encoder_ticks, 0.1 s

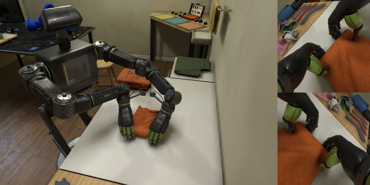R joints 88 6 -100 92 60 -97 134, 485 24 20, 1 16 -99, 71 -70 -10, 50, tips 15 15 124, 22 79 125, 4 79 125, -13 80 122, -28 82 109. L joints 83 13 -87 37 116 -76 -63, 594 77 20, -14 9 -99, -8 99 10, 49, tips 15 -15 124, 21 -78 125, 4 -79 125, -13 -79 122, -28 -81 109. Torso joints 329. Base. Camera 1032 -518 776, -56 61 -56, 75 66 -2
3051,2116,915,3096,2735,948,3578,50,15,15,124,22,79,125,4,79,125,-13,80,122,-28,82,109,2991,2191,1056,2474,3367,1179,1330,49,15,-15,124,21,-78,125,4,-79,125,-13,-79,122,-28,-81,109,329,0,0,2048

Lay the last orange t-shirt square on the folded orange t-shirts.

3049,2116,914,3095,2733,949,3578,50,15,14,124,21,79,125,4,79,125,-13,78,122,-27,81,109,2990,2191,1056,2472,3367,1179,1329,49,16,-15,124,21,-79,125,4,-79,125,-13,-77,122,-28,-79,109,329,0,0,2048
